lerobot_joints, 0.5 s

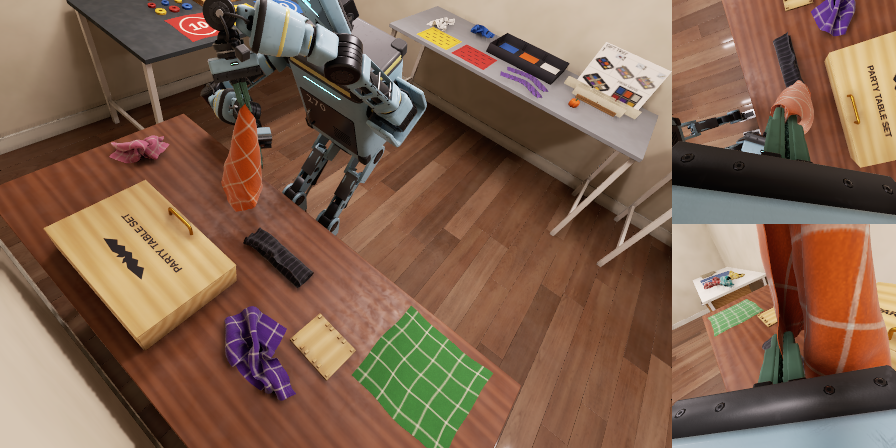R joints 76 25 -57 120 34 -43 26, 507 68 244, 52 83 -21, 85 -53 -3, 2. L joints 160 -12 -125 39 127 -115 95, 545 57 451, 2 42 -91, 86 -47 -20, 2. Torso joints 403. Base. Camera 1074 667 1005, -57 -29 -76, -63 75 19
{"right_j1.pos": 76.0, "right_j2.pos": 25.4, "right_j3.pos": -56.9, "right_j4.pos": 120.1, "right_j5.pos": 34.4, "right_j6.pos": -43.1, "right_j7.pos": 26.5, "right_grip.pos": 2, "left_j1.pos": 159.8, "left_j2.pos": -11.7, "left_j3.pos": -124.9, "left_j4.pos": 39.3, "left_j5.pos": 127.3, "left_j6.pos": -115.1, "left_j7.pos": 95.4, "left_grip.pos": 2, "t1.pos": 403.3, "forward.pos": 0.0, "left.pos": 0.0, "turn_left.pos": 0.0}

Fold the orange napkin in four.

{"right_j1.pos": 75.6, "right_j2.pos": 23.8, "right_j3.pos": -55.9, "right_j4.pos": 123.1, "right_j5.pos": 31.5, "right_j6.pos": -51.1, "right_j7.pos": 31.0, "right_grip.pos": 4, "left_j1.pos": 159.7, "left_j2.pos": -10.9, "left_j3.pos": -124.4, "left_j4.pos": 40.7, "left_j5.pos": 127.1, "left_j6.pos": -113.7, "left_j7.pos": 95.2, "left_grip.pos": 0, "t1.pos": 403.3, "forward.pos": 0.0, "left.pos": -0.2, "turn_left.pos": 0.0}
